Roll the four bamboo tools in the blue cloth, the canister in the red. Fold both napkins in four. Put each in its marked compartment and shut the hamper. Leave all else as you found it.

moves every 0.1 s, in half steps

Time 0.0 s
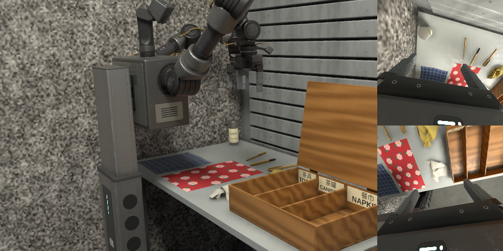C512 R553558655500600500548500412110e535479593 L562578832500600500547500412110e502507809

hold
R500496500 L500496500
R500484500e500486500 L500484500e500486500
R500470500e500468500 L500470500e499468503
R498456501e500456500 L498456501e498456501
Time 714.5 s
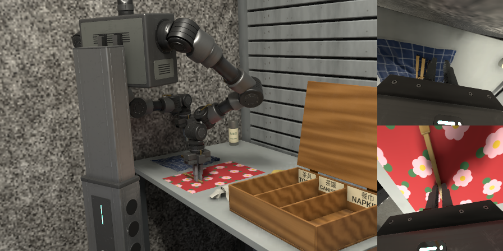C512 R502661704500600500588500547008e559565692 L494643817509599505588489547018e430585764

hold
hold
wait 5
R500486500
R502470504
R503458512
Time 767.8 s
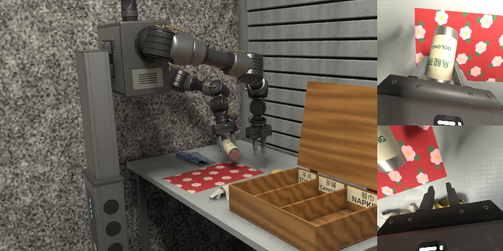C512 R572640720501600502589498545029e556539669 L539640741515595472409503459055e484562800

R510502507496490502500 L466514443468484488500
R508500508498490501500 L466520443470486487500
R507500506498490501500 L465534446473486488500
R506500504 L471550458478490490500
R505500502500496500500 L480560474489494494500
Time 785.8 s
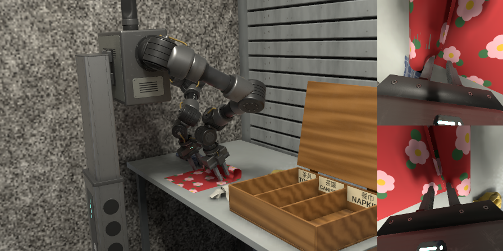C512 R529657699533592521578461549029e555563652 L503657741533592521422539451030e503562774

R473480484492500512500 L473480484490500513500e511476504
R463470477488500518500 L464470479488500518500e509472511
R454470470486500522500 L453470473487500521500e516466502
R445478465486500522500 L446478467487500521500e516472493
R440482463487500519500e499490518 L439484461487500521500e509488491
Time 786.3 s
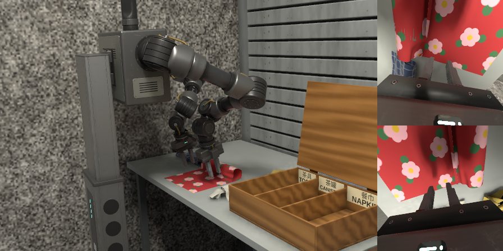C512 R518651692517598511583480552029e556560654 L492651734518598511417521448030e506555774

R439486461487500519500e500482529 L438486460487500521500e500502496
R436496460488500516500e496490526 L436494459488500518500e497514488
R436504459491500515500e489508516 L435504463491500515500
R436508459492500512500e485524507 L435508461492500512500
R437512458492500512500e482530504 L436512460494500511500
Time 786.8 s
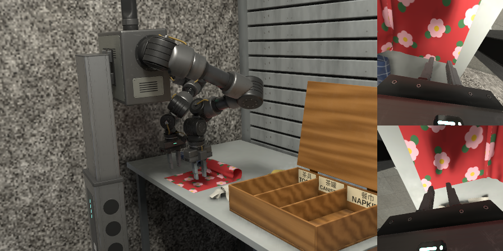C512 R502650681504600503585495553029e554561659 L475651724504600502415505447030e505559770

R444524464493500510500 L444524464495500509500
R454534470496500506500 L455534472496500506500
R474526485497500503500 L474524485497500503500
R491510495 L491510495
hold
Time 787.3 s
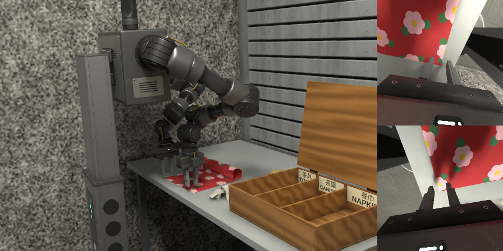C512 R494656676500600500585500553029e550568657 L468656719500600500415500447030e502567766

hold
hold
R497506499 L497506499
R495512498 L497512499
R494516496 L497516499
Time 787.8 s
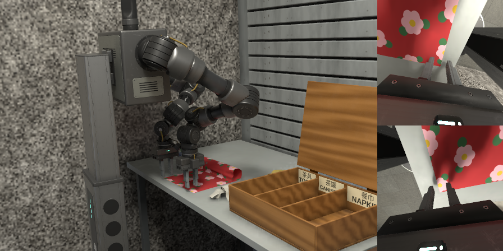C512 R494657676500600500585500553029e550569657 L467657718500600500415500447030e501568766

R497516497 L497516499
R497516497 L497516499
R495514498 L497514499
R495508498
L500502500
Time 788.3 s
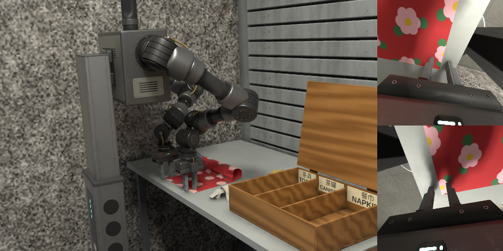C512 R493661675500600500585500553029e548572655 L467661718500600500415500447030e499571767

R500500500
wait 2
R500500500
R500502500 L500502500
R500506500 L500506500
R500504500 L500508500
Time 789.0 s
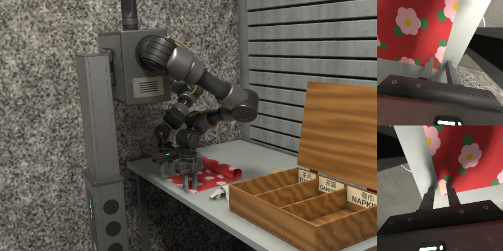C512 R493661675500600500585500553029e548572654 L467661718500600500415500447030e499571767

hold
L500504500
hold
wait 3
R500502500
hold
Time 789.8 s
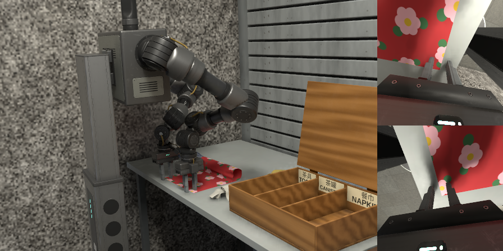C512 R493662675500600500585500553030e548573654 L467662718501600500415501447030e499571767

R500502500
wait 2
R500502500500500500470 L500502500501500502470
hold
R503502501 L503502501
R503502503 L503502503
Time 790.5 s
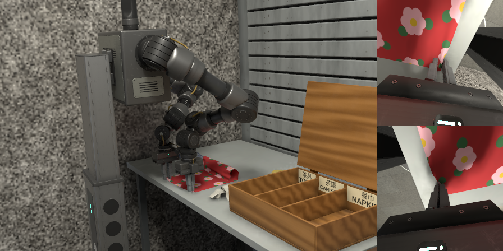C512 R493662675500600500585500553002e548573654 L467662718500600501415500447014e499571767

R505502502 L503502503
R505502502 L503504503
R505502502 L506504504
R506502504 L506504504
R506502504 L507504506
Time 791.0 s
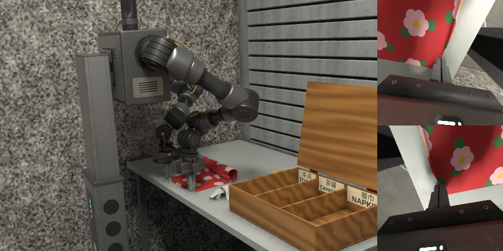C512 R494662676500600500585500553001e549572654 L468662719500600500415500447002e499571768

R506502504
R506502504 L505504506500500500500
R506502504 L504502505
R506502504 L504504505
L503504503
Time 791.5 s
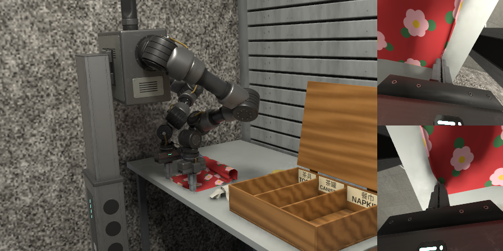C512 R495662677500600500585500553001e549571653 L469662720500600500415500447002e499570770

hold
hold
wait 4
R503488503 L501488502
R507470506 L502470504
R511450510 L507450506
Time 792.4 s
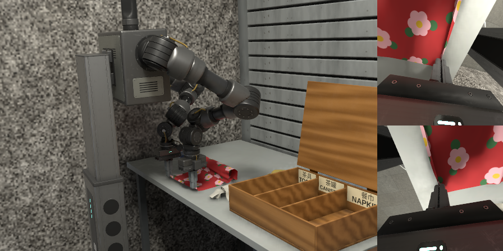C512 R496659677500600500585500553001e550570655 L470659720500600500415500447002e500568770

R514440511 L512438508
R519434513e525436537 L516434511
R524434514e527418545 L521436513e531436501
R530440517e526418534 L528440518e536418502
R534444522e524428515 L534442522e533412510
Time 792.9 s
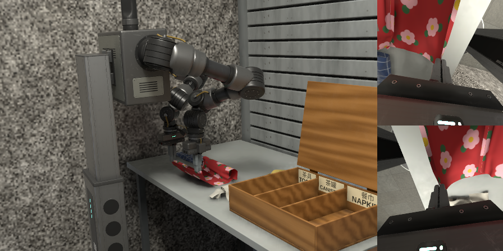C512 R502641681500600500585500553001e556553663 L476641724500600500415500447002e508553769

R537448525500500500500e522436501 L537448525500500500500e521422523
R542448525501500497500 L542450525501500497500e513432534
R545454528503500497500 L545454528503500497500
R549460531504500494500 L550460533504500494500
R555464535505500491500 L555464535505500491500
